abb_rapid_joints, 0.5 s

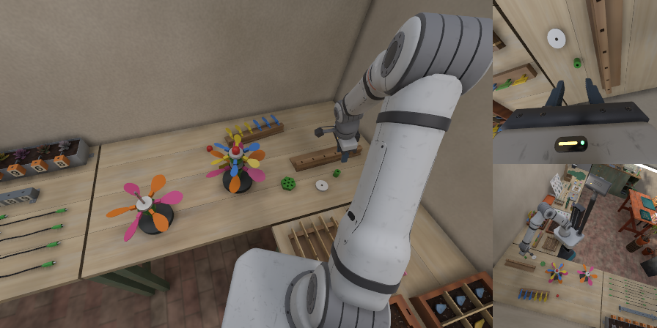R joints 4 35 109 -26 34 -87, 581 -91 160, 7 -25 -97, 97 25 0, 41. Torso joints 598. Base. Head 11 53. Camera -4 165 801, 59 12 -80, 20 -98 0
MoveAbsJ [4.1,35.0,109.1,-26.0,33.7,-86.8], vmax, fine, tool0;
g_MoveTo 41.2;
Set_torso [598.1];
Set_base [0.0,0.0,0.0];
Set_head [11.4,53.3];

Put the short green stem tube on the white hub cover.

MoveAbsJ [6.9,46.8,104.8,-31.7,26.9,-79.9], vmax, fine, tool0;
Set_base [0.2,0.0,0.0];
